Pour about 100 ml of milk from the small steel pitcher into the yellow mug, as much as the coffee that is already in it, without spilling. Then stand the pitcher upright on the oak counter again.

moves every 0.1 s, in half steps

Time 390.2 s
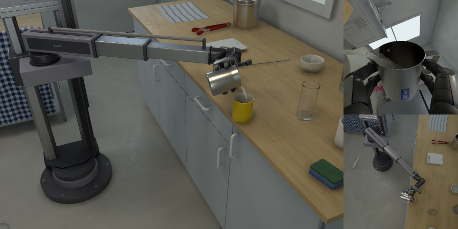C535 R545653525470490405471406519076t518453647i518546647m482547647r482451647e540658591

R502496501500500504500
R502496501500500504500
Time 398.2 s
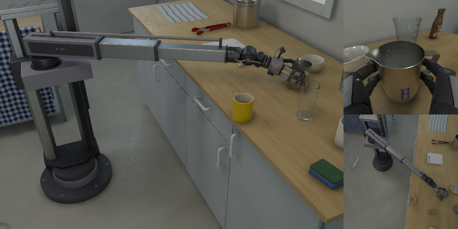C535 R641683586593531480479500402080t518451647i518547647m482549647r482450647e560664604

Rt500499500i500501500m500501500r500499500
Rt500498500i500502500m500502500r500499500
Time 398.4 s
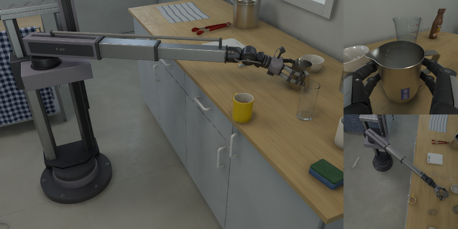C535 R641683586593531480479500402081t518450647i518548647m482549647r482449647e560664604

Rt500493500i500508500m500507500r500493500
Rt500490500i500510500m500509500r500490500
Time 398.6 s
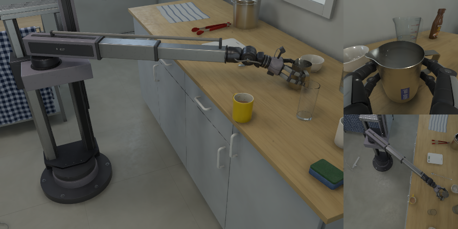C535 R641683586593531480479500402086t518448647i518551647m482552647r482447647e560664604

Rt500493500m500507500r500493500
Rt500498500m500503500r500499500
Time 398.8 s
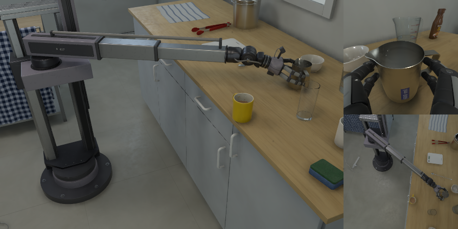C535 R641683586593531480479500402100t518441647i518557647m482557647r482440647e560664604

Ri500501500
hold
